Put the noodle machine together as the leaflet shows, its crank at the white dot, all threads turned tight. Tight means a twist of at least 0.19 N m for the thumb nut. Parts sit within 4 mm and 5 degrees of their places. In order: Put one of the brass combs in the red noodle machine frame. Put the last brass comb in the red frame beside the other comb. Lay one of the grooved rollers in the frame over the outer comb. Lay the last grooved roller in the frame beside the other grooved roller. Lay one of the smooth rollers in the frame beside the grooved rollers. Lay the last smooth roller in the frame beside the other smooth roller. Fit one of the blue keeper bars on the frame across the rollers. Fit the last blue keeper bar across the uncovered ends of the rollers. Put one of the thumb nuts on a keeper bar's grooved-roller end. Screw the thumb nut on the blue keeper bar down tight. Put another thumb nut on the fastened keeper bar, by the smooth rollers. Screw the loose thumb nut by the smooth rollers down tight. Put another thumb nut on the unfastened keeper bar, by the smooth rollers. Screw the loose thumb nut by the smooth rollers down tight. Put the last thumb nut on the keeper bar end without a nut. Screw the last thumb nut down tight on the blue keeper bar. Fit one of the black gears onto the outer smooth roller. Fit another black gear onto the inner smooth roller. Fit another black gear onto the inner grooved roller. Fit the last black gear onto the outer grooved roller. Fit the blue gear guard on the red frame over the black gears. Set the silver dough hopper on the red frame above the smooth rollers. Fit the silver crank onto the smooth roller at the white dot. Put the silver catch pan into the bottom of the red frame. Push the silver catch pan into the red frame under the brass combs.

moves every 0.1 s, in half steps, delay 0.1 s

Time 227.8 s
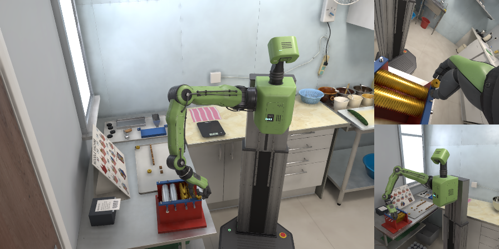C530 R506746514494600497599506512032t514523624i524570625m507570625r490540566e491635545

R499500499500438489500
R497500500495444486500
R499500501489458485500
R499500501488474490500t501505500i500495500m500495500
hold
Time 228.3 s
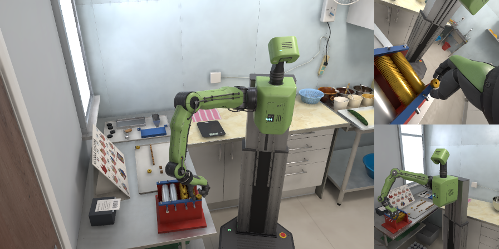C530 R506746513508599491584498554031t515524624i524569625m507570625r490540566e496638538

R501500501499498499500i500495500m500495500
R501500501t500504500i500495500m500495500
R500500500t500504500i500495500m500495500
Ri500497500m500499500
Rt500502499m499498499
Rt501514495i499492497m499492496r500500498
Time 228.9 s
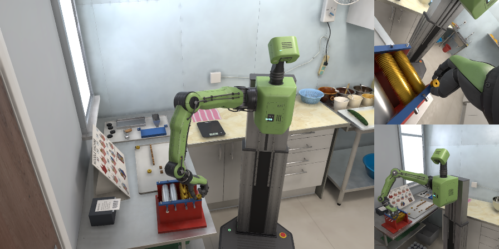C530 R506746513508599491584498555019t515529624i524563626m506564626r490540566e496638538

Rt503525490i498486495m499486494r500500497
Rt503530488i497484494m499484493
Ri497484494r500500497
Ri497483494r500500497
Rm500485493
Rr500500497
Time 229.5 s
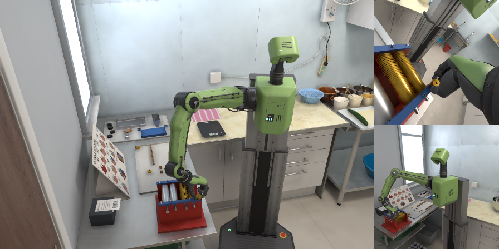C530 R506746513508599491584498555016t515532624i524562625m505562625r490540561e496638538

hold
R500500500500502500500
R500500500500510503500r500501498
R501500499500518506500
R501500499501526507500
R501498499503534509500r500501499
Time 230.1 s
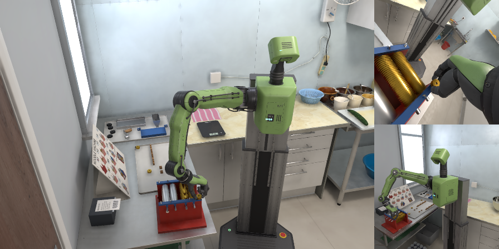C530 R506746513505599490589500546016t515532624i524562625m506562625r490541557e495637540

R501500499501538507500
R501500499501538507500
R501500499501538504500r500501499
R500500497503538503500
R500500497503538503500
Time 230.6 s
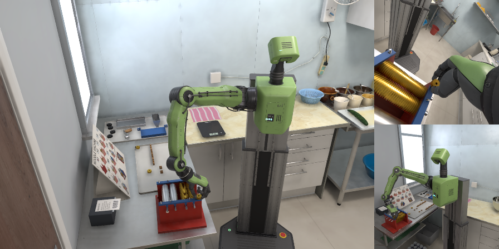C530 R506746514496600492599505513016t515531624i524562625m506562625r490543556e490635548

R500500497503538500500
R499500499503536500500
R499500499503534500500
R499500499503528500500
R499500499501520499500
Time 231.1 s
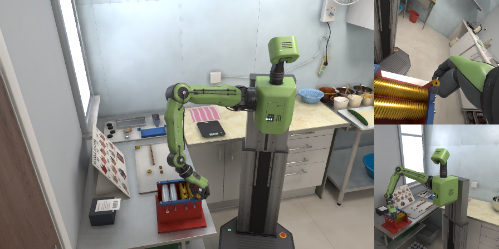C530 R507746514494600497598505480016t515531624i524562625m506562624r490543556e485636556

hold
hold
Rt503527489i497485494m500487495
Rt501513496i499493498m500494498
Rt500499500i500501500m500501500
R499500499t500498500i500502500m500502500
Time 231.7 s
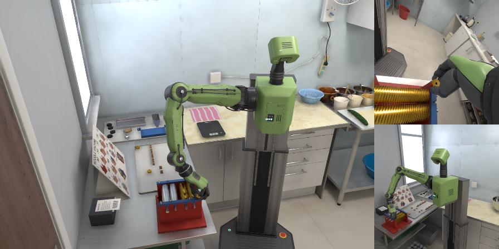C530 R507746514494600498597505474017t515530624i524562626m506563625r490543556e485636557

Rt500497500i500503500m500503500
Rt500497500i500503500m500503500
Rt500494500i500506500m500506500r500499503
Ri499506499r500498506
Ri499504500m500503500r500497507
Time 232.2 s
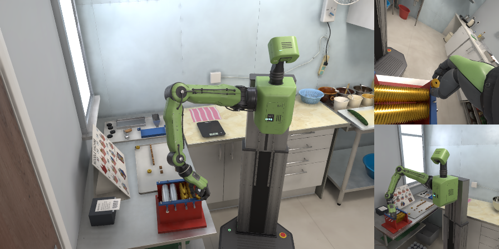C530 R506746513494600498597505474030t515524624i524569625m506570625r490542558e485636557

Ri500501500r500498506
Rt500498500i500502500m500502500r500500504
R500500506501480499500t500491500i500508500m500509500r500500503
R498502515504452496500
R499500517504438493500
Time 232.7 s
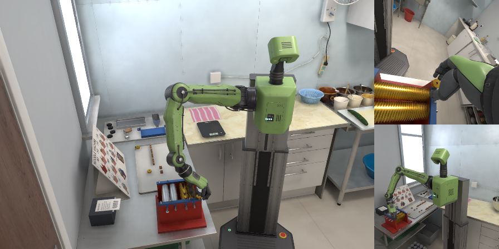C530 R506746515496600498600504491046t514517624i524577625m506577625r490540566e487636553

R502498514505440490500
R512498510503460492500
R524500508503482497500
R528500507501496501500
R528500504500500503500
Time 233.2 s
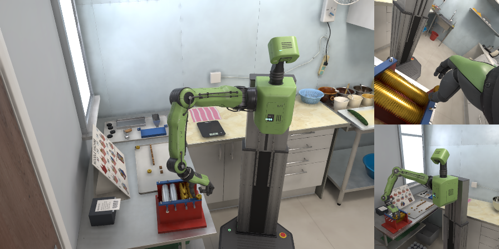C530 R510746518501600500598499522050t514514624i524579625m506579625r490540566e492636544

R528500504499500501500
R530500505499498501500
R530500500497498506500t498505500
R530502491495496510500t496507500
R523502481495492515500t494507500
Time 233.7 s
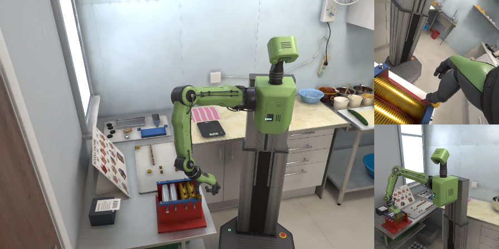C530 R517746518496600498597504523055t522510624i524579625m506579625r490540566e495633542

R514502474497490517500t490508500
R498502469497492514500t488506500
R485504473498496507500t489499500
R475502485500498500500t495497500
R470500498500502494500t501496500
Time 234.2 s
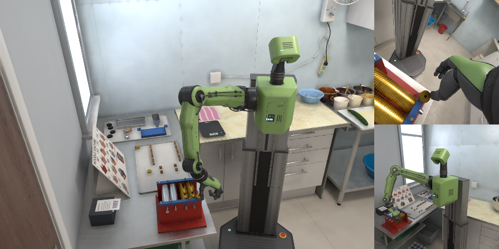C530 R516747512487599496595514528046t510519624i524579625m506579625r490540566e501631536

R473496506502506490500t504496500
R480496513502506487500t507496500
R488498514502504490500t509497500
Rt510500500
R501500504
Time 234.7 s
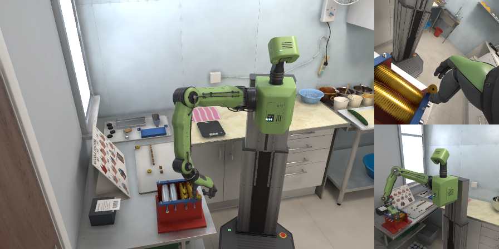C530 R511746514494600497597506525054t515511624i524579625m506579625r490540566e495634541

Rt504504500
Rt501502500i500498500m500499500
R499500499501492499500t498502500i500495500m500495500
R492498500503480494500t497502500
R486498497500470492500i500495500m500495500
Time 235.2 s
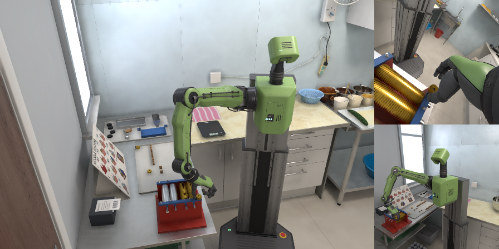C530 R510746515496600498595504531049t516512624i524575625m506576625r490540566e496635539

R480498494496462487500i500495500m500495500
R479500495492466486500t500503500i500499500m501500500
R482500498488476487500t500513499i500496499m500496499r500500499
R487500501489486491500t500506500i500495500m500496500r500500501
Rt500505500
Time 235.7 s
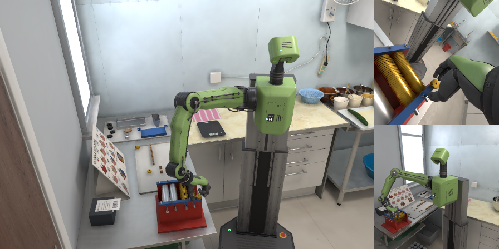C530 R506746514508599491584498555034t515520624i524569625m506570625r490540565e496638538

Rt500503501i500496501m500496501r500500501
Ri500495500m500496500
Rt500504500i500494500m500495500
Rt500505500i500494500m500495500
Rt500506500i500499500m500495500
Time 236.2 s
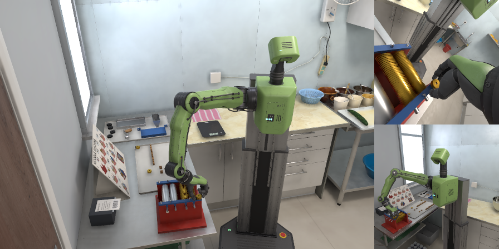C530 R506746514508599491584498555024t515524624i524563626m506564625r490540567e496638538

Ri500500499m500501500
Rt499505500
Rt499505500
Rt500506500
Rt501510497i499493498m500493498r500500499
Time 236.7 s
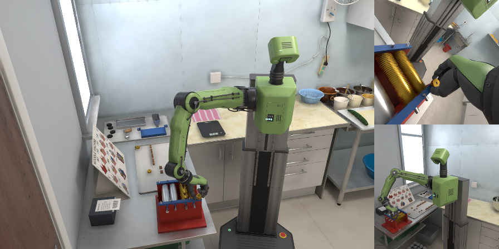C530 R506746513508599490584498555018t515531625i524564625m506564625r490540566e496638538

Rt502521492i498487496m500487495r500500497
Rt504531486i497482494m499483492
Rt503526489i497486495m499487494r500500497
Rt503521492i498489496m499489495r500500497
Rt503521492r500500497
Rr500500497
Rm500490496r500500497
